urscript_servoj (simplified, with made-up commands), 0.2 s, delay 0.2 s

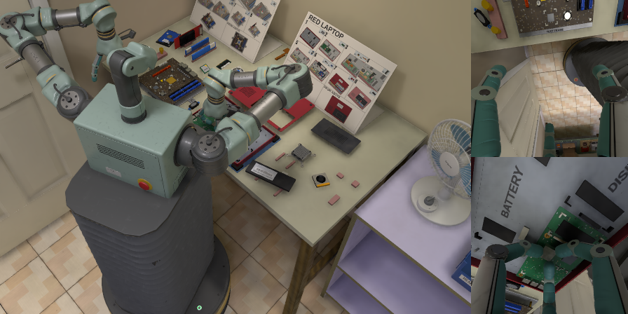R joints 96 24 -112 123 -121 80 98, 387 -59 821, 4 7 -100, -93 36 -1, 22, tips 0 -19 133, 17 9 133, -17 9 133. L joints 116 68 -98 130 -113 118 -67, 348 315 990, 0 0 -100, 0 -100 0, 142, tips 0 82 147, 71 -41 147, -71 -41 147. Torso joints 300. Base. Camera -662 -587 2136, 57 24 -79, 40 -91 1
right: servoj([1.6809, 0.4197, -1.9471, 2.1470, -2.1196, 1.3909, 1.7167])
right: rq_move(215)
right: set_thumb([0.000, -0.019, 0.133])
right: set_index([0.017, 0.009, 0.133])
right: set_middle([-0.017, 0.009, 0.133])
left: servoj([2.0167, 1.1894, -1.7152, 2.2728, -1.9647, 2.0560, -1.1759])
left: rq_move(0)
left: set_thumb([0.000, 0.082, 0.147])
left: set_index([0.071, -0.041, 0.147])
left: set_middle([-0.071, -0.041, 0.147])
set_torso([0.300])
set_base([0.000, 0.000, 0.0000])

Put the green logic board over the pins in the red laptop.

right: servoj([1.6780, 0.4197, -1.9487, 2.1471, -2.1244, 1.3893, 1.7192])
right: rq_move(209)
right: set_thumb([0.000, -0.022, 0.133])
right: set_index([0.019, 0.010, 0.133])
right: set_middle([-0.019, 0.010, 0.133])
